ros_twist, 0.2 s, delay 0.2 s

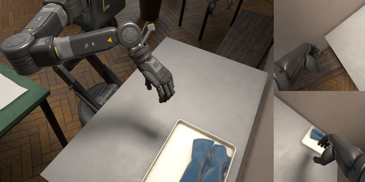R 484 -346 224, 1 0 -100, 100 -7 1, 47, tips 15 16 124, 21 78 126, 4 78 125, -12 78 122, -27 80 110. L 525 297 244, 0 0 -100, -100 7 0, 47, tips 15 -15 124, 21 -78 125, 4 -78 125, -13 -78 121, -28 -80 110. Base. Camera 640 -800 767, -30 58 -75, 88 48 1

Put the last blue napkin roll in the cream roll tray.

finished: true
